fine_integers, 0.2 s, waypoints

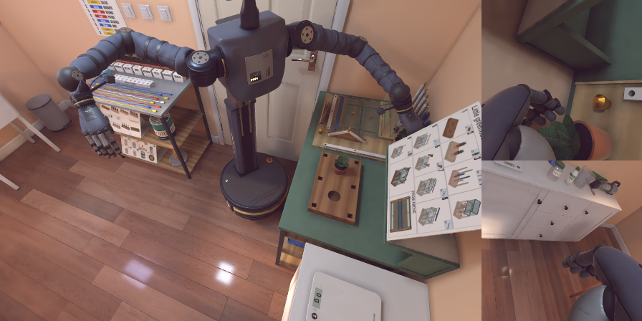R 160 -620 358, 0 0 -100, 100 0 0, 96, tips 15 -12 123, 21 106 124, 4 106 125, -13 107 122, -28 104 102. L 543 518 89, 2 26 -97, -100 8 0, 75, tips 15 -2 124, 21 -92 126, 4 -91 126, -12 -92 122, -28 -94 108. Base. Camera 872 -435 913, -57 23 -79, 46 88 -8
16006,-61986,35816,-22183,-22231,25,9600,1496,-1207,12305,2111,10568,12423,396,10634,12532,-1254,10671,12162,-2815,10437,10222,54344,51830,8939,-19970,21579,2617,7473,1511,-179,12437,2133,-9161,12580,411,-9142,12551,-1235,-9204,12167,-2754,-9375,10755,0,0,0

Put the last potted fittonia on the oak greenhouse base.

16012,-62028,35747,-22212,-22218,-1,9600,1492,-1200,12307,2113,10562,12425,393,10631,12533,-1256,10666,12164,-2816,10434,10224,54344,51830,5339,-19904,21670,2626,7557,1495,-136,12515,2125,-9160,12527,415,-9132,12549,-1231,-9183,12164,-2741,-9356,10742,-2,1,1
